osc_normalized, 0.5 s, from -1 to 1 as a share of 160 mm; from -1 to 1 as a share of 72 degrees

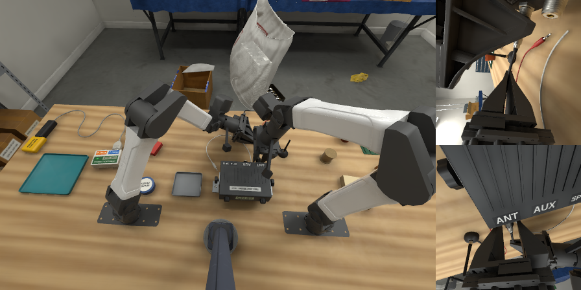R 253 -124 55, 15 17 -97, 0 99 17, 28. L 330 -124 54, -16 -94 -29, -3 29 -96, 4. Camera -88 4 634, 57 3 -82, 5 -100 0

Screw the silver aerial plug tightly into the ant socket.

[-0.005, -0.008, 0.003, 0.304, 0.028, 0.006, 0.65, 0.000, -0.001, 0.000, 0.000, 0.000, 0.000, 0.95]
